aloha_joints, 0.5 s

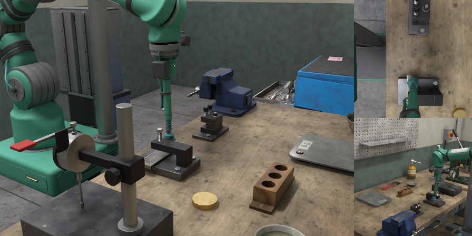R joints -94 -31 76 60 -25 87 58, 28 458 51, 0 3 -100, -19 98 3, 40. Torso joints 484. Camera 707 912 398, -80 -50 -34, -53 85 -1
[-1.640, -0.537, 1.324, 1.046, -0.441, 1.514, 1.007, 1.00, 0.484]

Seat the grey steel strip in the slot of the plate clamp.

[-1.689, -0.950, 1.364, 1.262, -0.394, 1.342, 1.123, 1.00, 0.484]
